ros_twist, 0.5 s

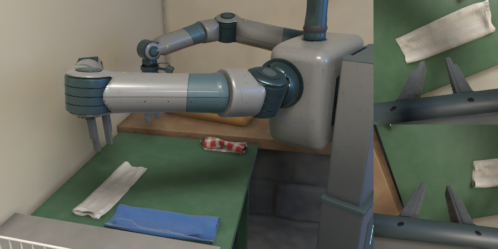R 615 138 147, -1 4 -100, -12 99 4, 44. L 576 402 148, 1 -4 -100, -12 99 -4, 44. Base. Camera -403 1055 694, 62 -68 -39, -75 -66 -4

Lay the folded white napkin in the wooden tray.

right_twist: {linear: {x: 0.000, y: 0.000, z: 0.000}, angular: {x: 0.00, y: 0.00, z: 0.00}}
right_gripper: {position: 0.044}
left_twist: {linear: {x: 0.000, y: 0.000, z: 0.000}, angular: {x: 0.00, y: 0.00, z: 0.00}}
left_gripper: {position: 0.044}
cmd_vel: {linear: {x: 0.000, y: -0.001}, angular: {z: 0.380}}
